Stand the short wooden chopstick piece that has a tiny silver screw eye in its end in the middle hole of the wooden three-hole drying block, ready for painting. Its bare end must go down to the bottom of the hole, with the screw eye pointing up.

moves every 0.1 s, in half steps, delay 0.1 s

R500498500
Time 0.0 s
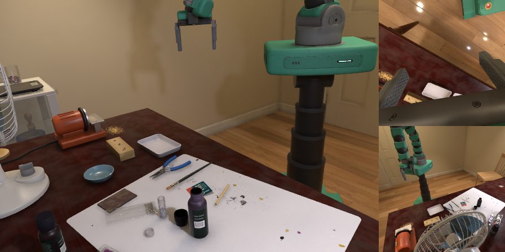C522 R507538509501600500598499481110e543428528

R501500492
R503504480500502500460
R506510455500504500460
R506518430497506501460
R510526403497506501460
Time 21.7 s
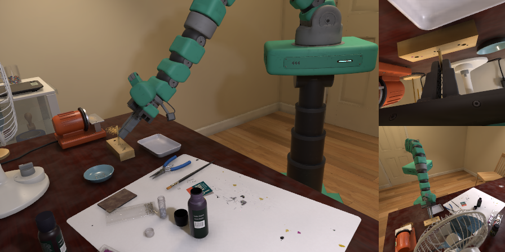C522 R444589446432564464546499411004e521497483

R502502501
hold
hold
R499500502501500498531
hold
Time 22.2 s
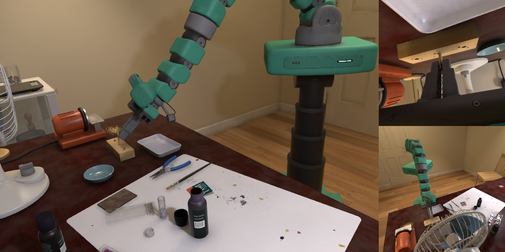C522 R444590446432564464546499411004e521498483

hold
hold
R508492503
R516486508501500496500
R528478512503500491500
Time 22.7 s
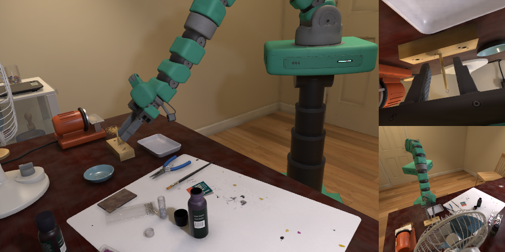C522 R444590446433565465546499411035e521497483

R532476516504500489500e531466496
R538474518507500488500
R537474520507500488500
R544466527507502486500e514430473
R556462527509502480500e514422480
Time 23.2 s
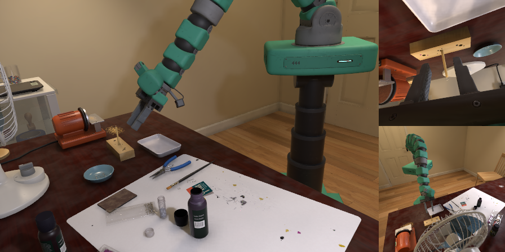C522 R454583451439573468546499411035e528487481

R554460522509500482500
R542474519507500486500
R525486507505500491500
R514494503
R504498499
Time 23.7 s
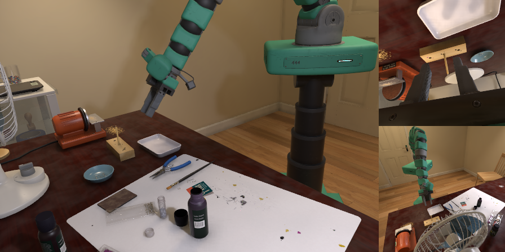C522 R464576456448581472546499411035e530472479

hold
hold
hold
hold
hold
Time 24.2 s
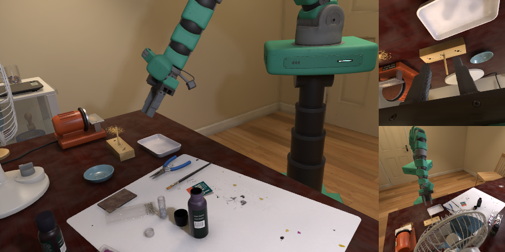C522 R464576456448581473546499411035e530471479

hold
hold
hold
hold
